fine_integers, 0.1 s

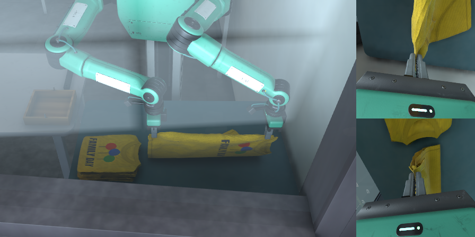R 572 75 196, -1 0 -100, -99 -17 1, 3. L 506 493 197, -1 0 -100, -99 -16 0, 4. Base. Camera 1554 274 1230, -72 -8 -69, -14 99 3
57204,7476,19615,23994,-20181,-59,302,50610,49344,19700,23926,-20343,-92,355,0,0,0

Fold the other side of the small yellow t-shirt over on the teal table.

57441,7487,20515,23998,-20170,-51,200,50779,49227,20577,23923,-20337,-89,114,1,-5,-4
